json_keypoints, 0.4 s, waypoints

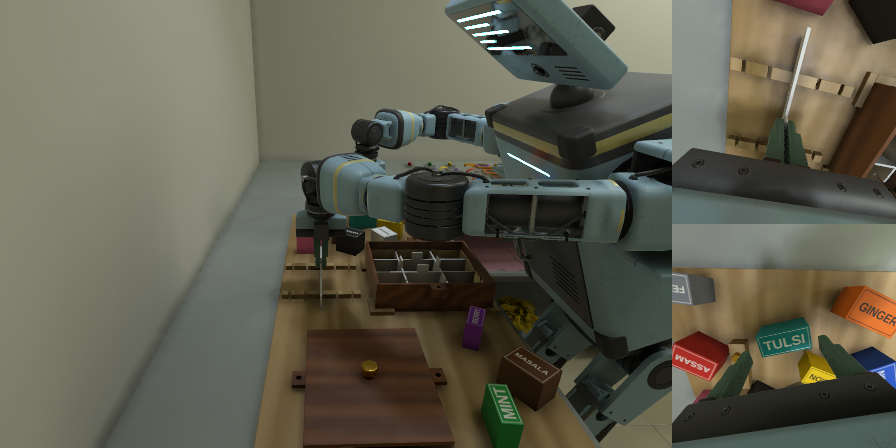R 422 -416 97, 0 0 -100, -97 -24 0, 92. L 555 -87 61, 0 -1 -100, -100 0 0, 3. Base. Camera 558 754 511, -4 -92 -39, -100 4 2
{"right": {"points": [422.1, -415.7, 216.9, 476.2, -402.1, 96.9, 367.7, -429.3, 97.0]}, "left": {"points": [554.9, -85.8, 181.3, 543.8, -86.5, 61.2, 566.8, -86.6, 61.3]}, "base": [0.0, 0.0, 0.000]}

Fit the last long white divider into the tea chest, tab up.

{"left": {"points": [554.8, -85.8, 191.3, 545.2, -86.6, 71.3, 565.4, -86.6, 71.4]}}
